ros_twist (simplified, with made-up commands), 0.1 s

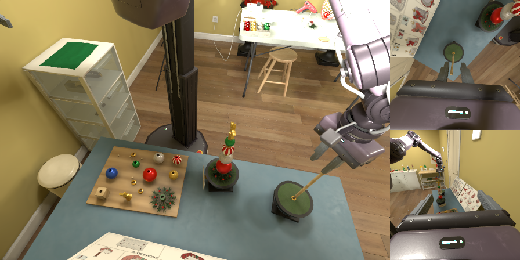R 528 -53 552, -17 98 -7, 98 17 10, 110. L 175 758 349, 3 0 -100, -49 -87 -1, 28. Base. Camera 560 669 765, -48 -40 -78, -65 76 1

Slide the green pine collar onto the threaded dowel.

right_twist: {linear: {x: 0.000, y: 0.000, z: 0.000}, angular: {x: 0.00, y: 0.00, z: 0.00}}
right_gripper: {position: 0.110}
left_twist: {linear: {x: 0.174, y: -0.164, z: -0.018}, angular: {x: -0.03, y: -0.19, z: 0.19}}
left_gripper: {position: 0.028}
cmd_vel: {linear: {x: 0.000, y: 0.000}, angular: {z: 0.00}}
